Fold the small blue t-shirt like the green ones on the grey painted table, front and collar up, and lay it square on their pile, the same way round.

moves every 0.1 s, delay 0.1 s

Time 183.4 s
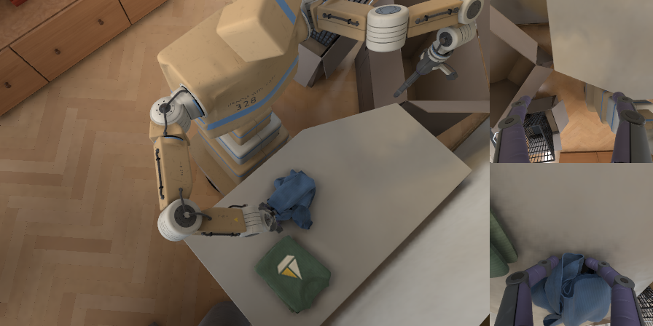C574 R524801285528594519444500583040t500473646i500529646e458703272 L639742390500600500424500435126t500575646i500426647e586668384

Rt500505500
Rt500505500
Rt500506500
Rt500506500
Rt500506499
Rt500506499
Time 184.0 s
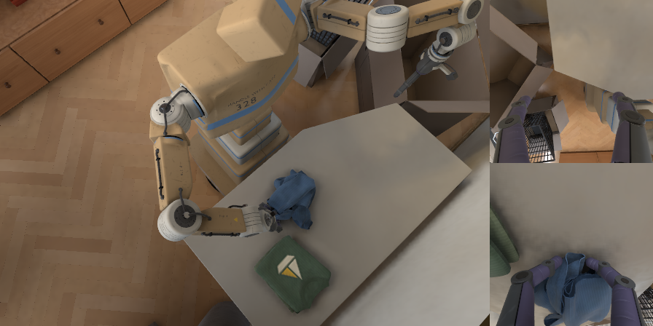C574 R524800285529594519444501583036t500479647i500531646e458703272 L639742390500600500424500435126t500575646i500426647e586668384

Rt500506499
Rt500505500
Rt500504500
Rt500504500
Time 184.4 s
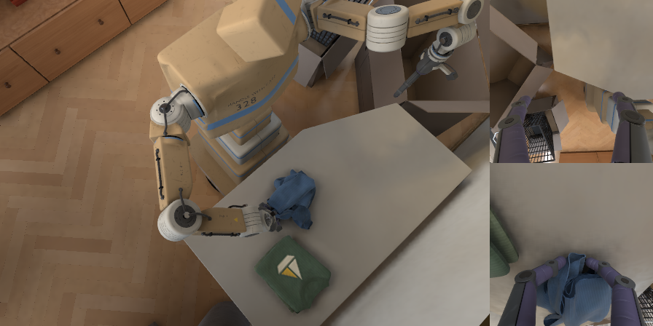C574 R524801285529594519444501583030t500485646i500531646e458703272 L639742390500600500424500435126t500575646i500426647e586668384

Rt500505500
Rt500505500
Rt500505500
Rt500505500
Rt500506500
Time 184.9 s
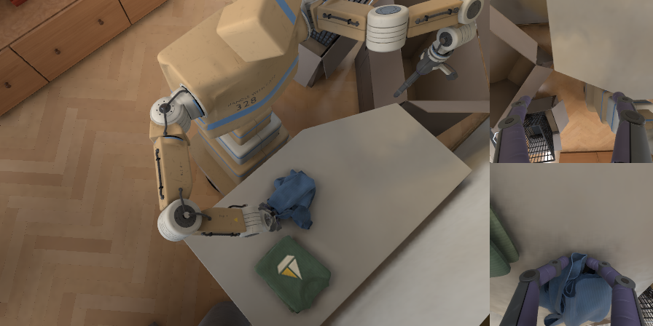C574 R524800285529594519444501583025t500489646i500531646e458703272 L639742390500600500424500435126t500575646i500426647e586668384

Rt500506500
Rt500506499
Rt500506499
Rt500504498i500495499
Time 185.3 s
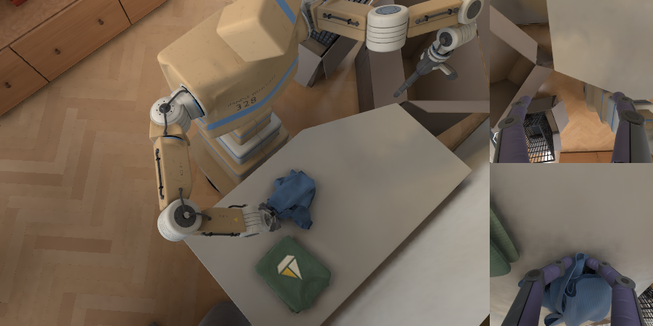C574 R524800285529594519444501583020t500495646i500531646e458703272 L639742390500600500424500435126t500575646i500426647e586668384

Rt500511494i500481495
Rt500517490i500470490
Rt500518490i500470489
Rt500511495i500483495
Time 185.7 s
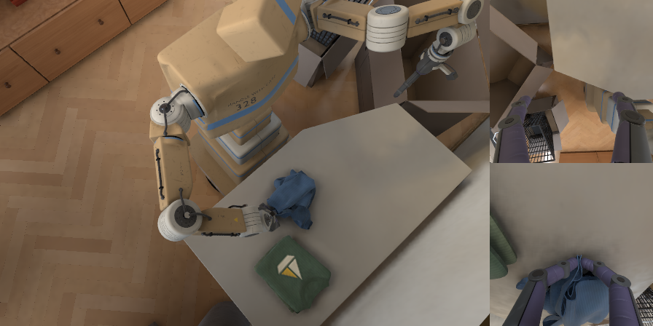C574 R524801285528594519444500583000t500503643i500520644e458703272 L639742390500600500424500435126t500575646i500426647e586668384

Rt500505499i500492499
Rt500506498i500491498
Rt500508497i500488497
Rt500510495i500484495
Rt500512493i500480493
Rt500513492i500477491
R499498501t500516489i500472488 L499499500499498501500
R499495501500500499500t500517488i500471487 L498499499499496502500
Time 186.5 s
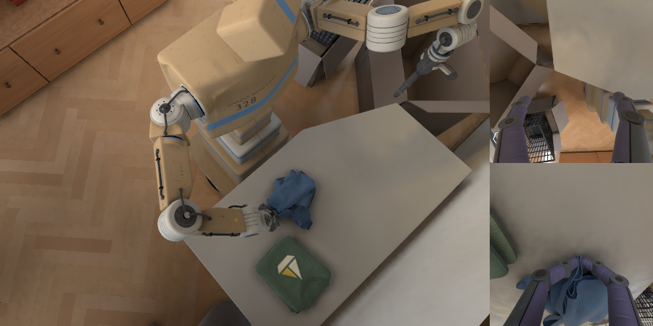C574 R524801285528594519444500583000t500504644i500521645e458703272 L639742390500600500424500435126t500575646i500426647e586668384

R501488502501500498500t500515491i500475490 L496499498498493503500e504492509
R501479503t500509495i500484495 L494499495497491504500e503488513
R502474503501500498500t500506497i500489497 L493499493497490505500t500499500i500501500e504488514
R502475503502500498500 L493499494498490505500e505491513
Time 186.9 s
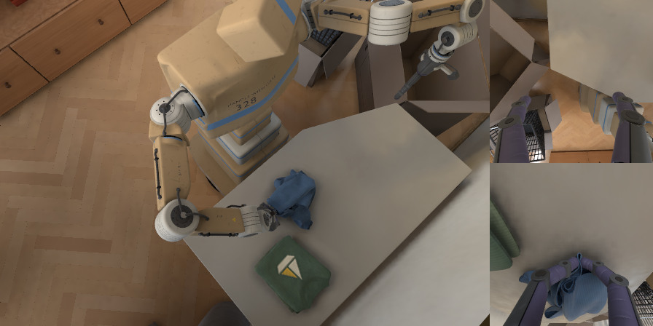C574 R524795286530593520444500583000t500504644i500521645e455699272 L637742388495600497432494427126t500574646i500426647e587664388

R502477504502500497500 L495499494499488505500t500497501i500504502e506491515
R502480504502500497500 L495500495499486506500t500494502i500510503e508492517
R503480506503499496500 L495499494499485506500t500498501i500503501e510494517
R504479506503500496500 L495500494499485506500t500494502i500510503e511497514
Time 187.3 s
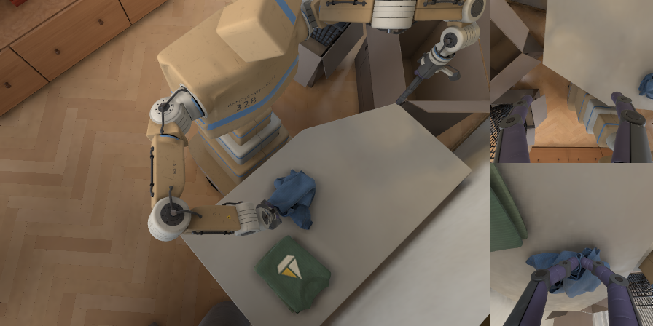C574 R526786287534591523444500583001t500503644i500521645e452696272 L635742385487599494447488416121t500570647i500432649e590660395

R504477507503500496500 L495500493500485507500t500501499i500499499
R505475509503500497500 L494500493500485507500t500492501i500511502
R505474510503500497500 L494500492499485506500t500500498i500497497
R505473510503500497500 L494500492499486506500t500499499i500500499
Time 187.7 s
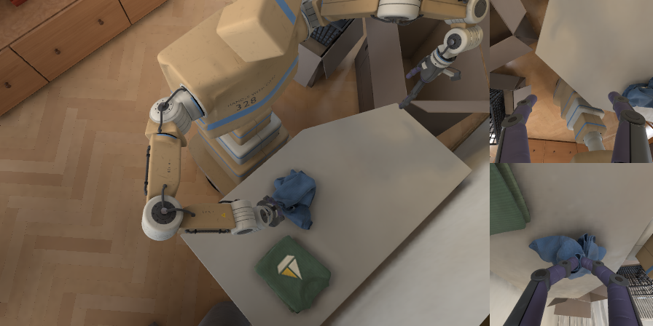C574 R528777290539588527444500583001t500503644i500521645e448693273 L633743381480597490468484407110t500565648i500439650e594659399

R505474509502500496500 L494500493499487505500t500493501i500508501
R506474510502500497500 L494500492500488505500t500498500i500500499
R506473510502500497500 L494500492500488505500t500495500i500506500
R506474510502499497500e500489503 L494500493499489505500t500502498i500495498
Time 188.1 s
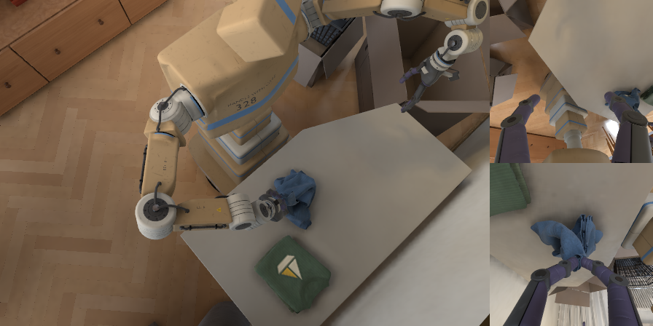C574 R531766294543586529444500583001t500503644i500521645e446689274 L630743378474596486487482402105t500562648i500441649e596659402

R506474510502500497500e500490503 L494500493499489505500t500496500i500503500
R506474510502500497500e500491503 L494500492499489505500t500503499i500495498
R505476509502500498500e499492502 L495500493500490504500i500497498
R503481507502500498500e500494502 L495500495500493503500t500503499
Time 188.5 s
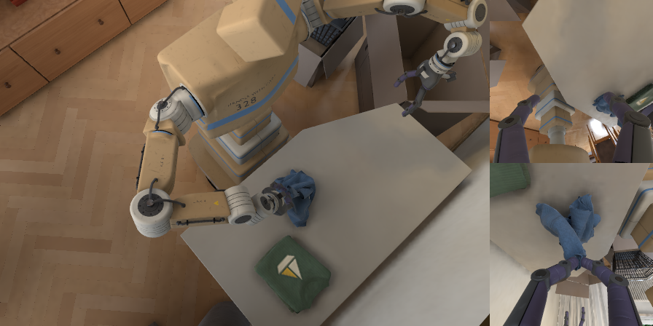C574 R534756298546583531444501583001t500503644i500521645e446685275 L628744374470593481504481402106t500562647i500440648e597659404

R502488505 L496499497500495502500
Li500499500
hold
hold
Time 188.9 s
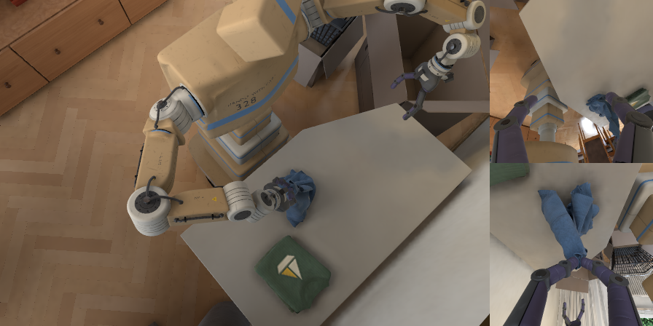C574 R535752299547582532444500583001t500503644i500521645e446684276 L627744373469593479511482402110t500563646i500437646e598659404

hold
L499499501
hold
L498498502
R499498501
hold
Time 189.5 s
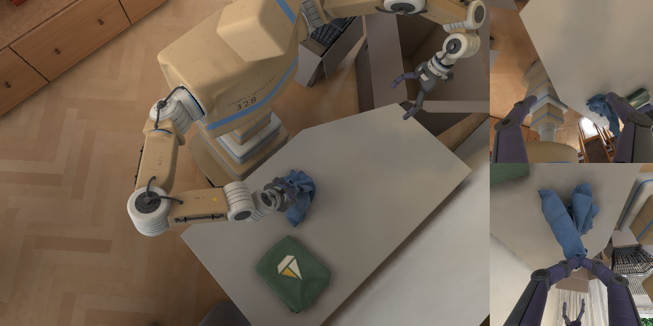C574 R535752299547582532444500583001t500503644i500521645e445684276 L627744373469593479511482402110t500563646i500437647e597659404

hold
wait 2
R501492501501500499500 L499500500500499501500i500501500
R503485502 L499500499500498502500t500498500i500502500
R505477504501500498500 L499501499500497504500t500495501i500508501
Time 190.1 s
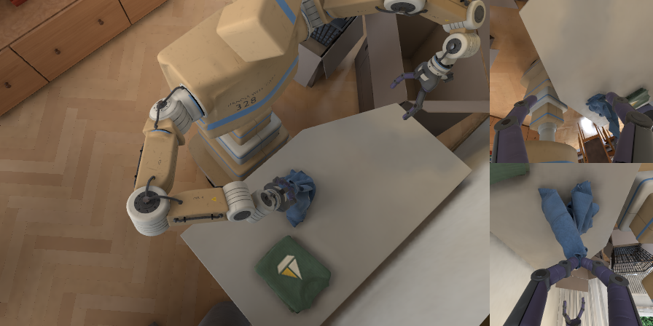C574 R535750299548581533444500583001t500503644i500521645e445684276 L627744373468592479512482402110t500563646i500437646e598659404

R506471505502500497500 L499502498499495505500t500499500i500501500
R507467505503500496500 L499503497499495506500t500496501i500506501
R506467505503500497500 L498502497500495505500t500502500i500500499
R506467505502500497500 L498502497500495505500t500498501i500506501
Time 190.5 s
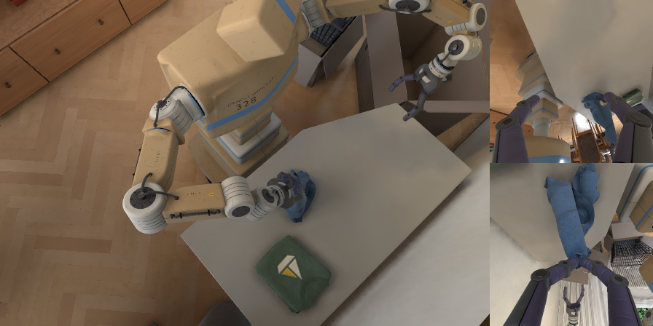C574 R539737301552578535444500583001t500503644i500521645e445680277 L627745371462590476520483404101t500560647i500443647e603662408

R507467505502499497500 L498502497500495505500t500501500i500499500
R507467506503499496500 L499503497500495506500t500499499i500498500
R507468505503500496500 L498503498500495506500t500499499
R507468504502500496500e502489506 L498502498500495506500
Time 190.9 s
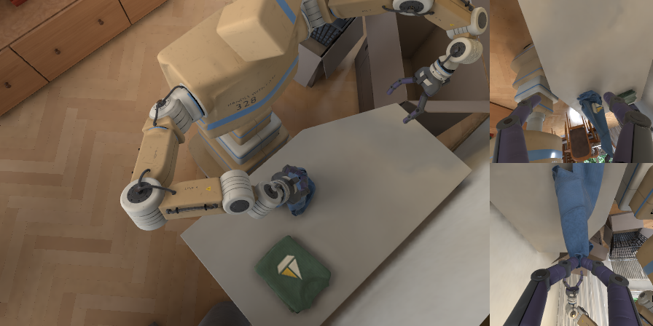C574 R542723303555574538443500582001t500503644i500521645e445676279 L626747369457587474529486405101t500559646i500442647e607666409

R506467505502500497500t500508495i500485495 L498502497499495505500t500499500i500500499
R506467505503500497500t500510494i500482494 L497503498499495505500t500495501i500506501
R506467505503500497500t500513492i500479491 L496502498500495505500t500499500i500500499
R507467505502500496500t500515491i500476490 Lt500496500i500505501
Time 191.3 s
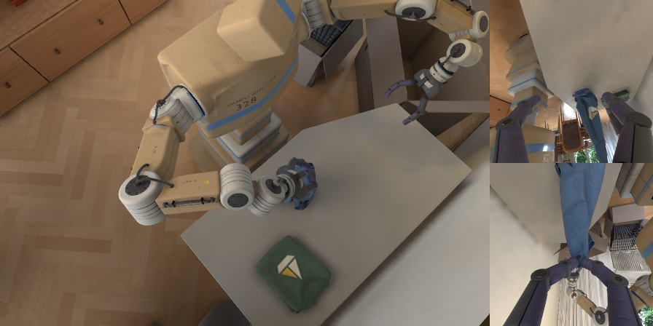C574 R545710304558570541443500582000t500503644i500520645e446671282 L626748368453583471536488408095t500556647i500444647e610671409

R506469505502500496500t500516489i500473488 L498500500t500501500i500499500
R503481504t500517489i500471487 L498500501499499500500t500501500i500499500
R500491501501500499500
L498498500500500500500
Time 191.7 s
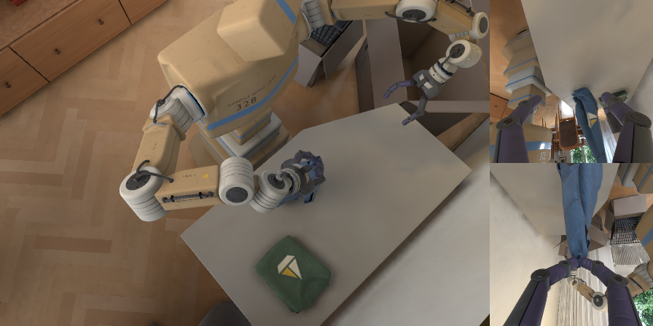C574 R547702306561568542443500582000t500504644i500520645e448669283 L626748368453583469538488408096t500557646i500444647e610671409

R499499500
hold
L498499501
hold
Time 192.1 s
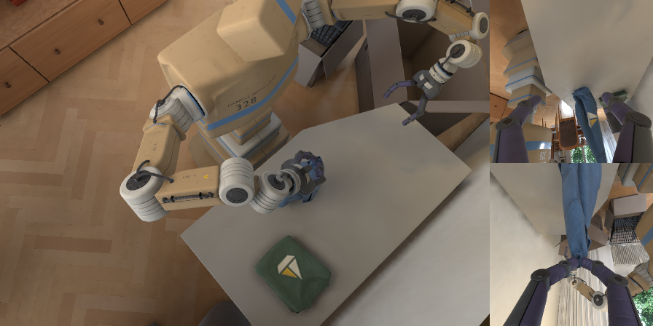C574 R547702305561568542443500582000t500504644i500520645e448669283 L626748368452583470538488408097t500557646i500443647e611671409

hold
hold
hold
hold
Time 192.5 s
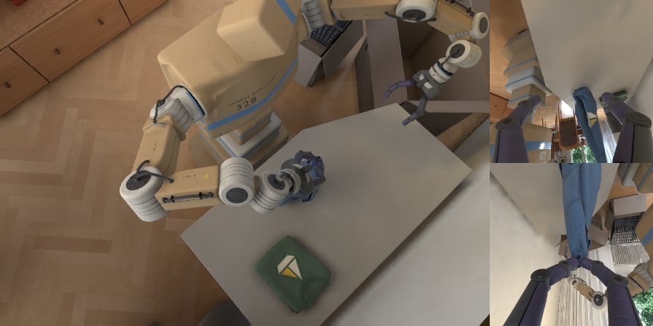C574 R547702305561567542443500582000t500504644i500520645e448669283 L626748368452583470538488408097t500557646i500443647e611671409

hold
hold
hold
hold
